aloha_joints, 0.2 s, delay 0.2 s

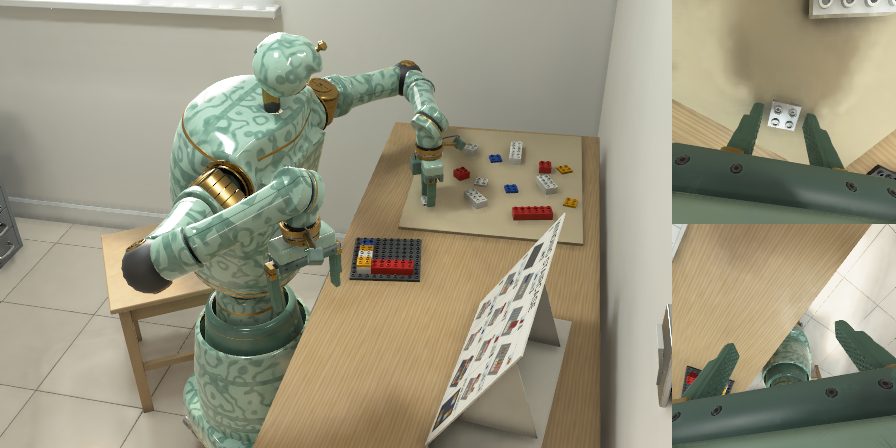R joints 152 79 -108 112 -130 148 -171, 404 -410 234, 0 0 -100, -55 -83 -1, 110. L joints 87 69 -77 134 -134 114 60, 395 280 27, -1 1 -100, 55 -84 -1, 46. Torso joints 206. Base. Camera 971 -1417 1144, -37 74 -56, 91 42 -5
[1.520, 1.207, -1.338, 2.337, -2.338, 1.982, 1.040, 0.42, 2.649, 1.379, -1.880, 1.961, -2.272, 2.580, -2.976, 1.00, 0.206, 0.000, 0.000, 0.000]

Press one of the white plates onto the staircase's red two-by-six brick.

[1.510, 1.207, -1.342, 2.337, -2.345, 1.972, 1.046, 0.18, 2.649, 1.379, -1.880, 1.961, -2.272, 2.579, -2.976, 1.00, 0.206, 0.000, 0.000, 0.000]
